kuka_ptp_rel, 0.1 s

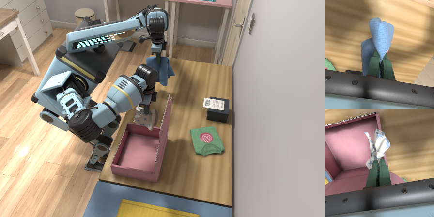R joints 152 52 -90 108 -68 105 -122, 467 -262 982, -1 -1 -100, 0 100 -1, 2. L joints 155 19 -83 94 -65 108 -103, 460 70 1039, 5 10 -99, 1 99 10, 5. Torso joints 265. Base. Camera 651 -1042 1813, -10 69 -71, 98 18 4

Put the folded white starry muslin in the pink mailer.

R: PTP_REL {A1 0.06, A2 0.02, A3 0.03, A4 0.12, A5 0.05, A6 0.02, A7 0.11}
R: GRIP(4.6)
L: PTP_REL {A1 0.05, A2 0.08, A3 0.04, A4 0.15, A5 0.05, A6 -0.01, A7 0.10}
L: GRIP(6.0)
SET_base({forward 0.7, left -15.6, turn_left -0.03})
